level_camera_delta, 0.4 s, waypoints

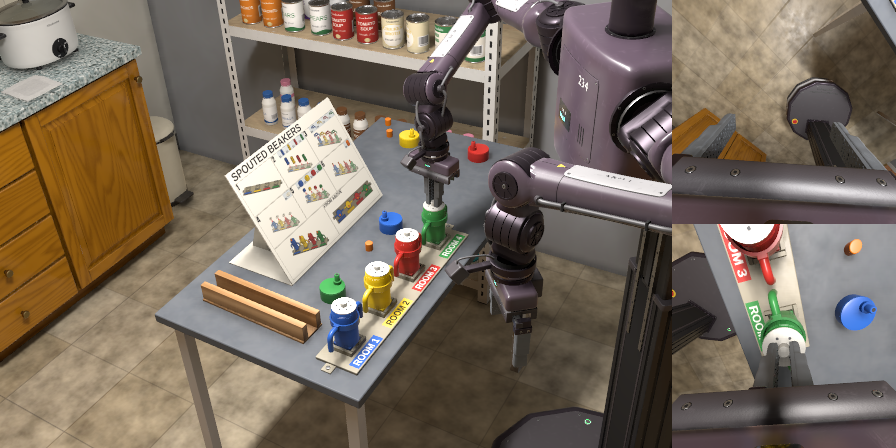R 148 1054 1561, 0 100 0, -76 0 65, 12. L 202 884 923, 0 100 0, -12 0 99, 110. Base. Camera 1183, -5 58 82, 100 8 0

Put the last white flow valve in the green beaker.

R500502500500500500515 L500500501 B500500500
